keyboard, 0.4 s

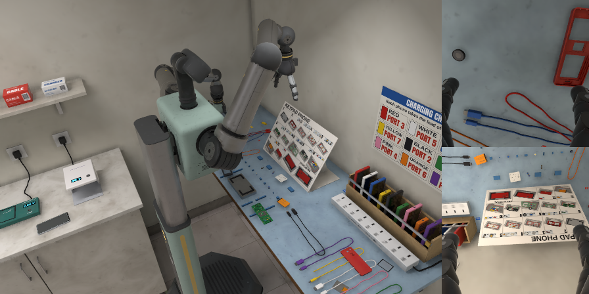R 203 718 1358, 0 100 -1, -43 1 90, 126, tips 0 -76 145, 23 103 129, 0 74 147, -23 103 129. L -118 1133 1798, 0 100 0, 71 0 71, 126, tips 0 74 145, 23 -103 129, 0 -72 147, -23 -103 129. Base. Camera 2066, -6 59 81, 99 10 0

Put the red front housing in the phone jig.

R> d30 f59 s71 L> d32 f23 w71 x26 thumb 0 -12 0 middle 0 14 0
